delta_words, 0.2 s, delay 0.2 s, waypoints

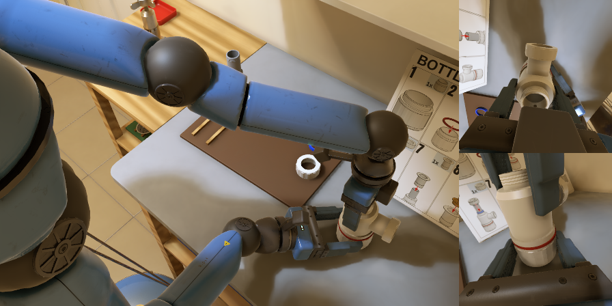R 163 853 447, 96 24 15, 16 0 -99, 67. L 177 779 450, -1 100 1, -62 0 -78, 63. Camera 884, -7 79 61, 100 9 0

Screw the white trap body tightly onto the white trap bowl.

R away 1 ccw 1 close 9 L right 1 up 1 cw 15 close 8
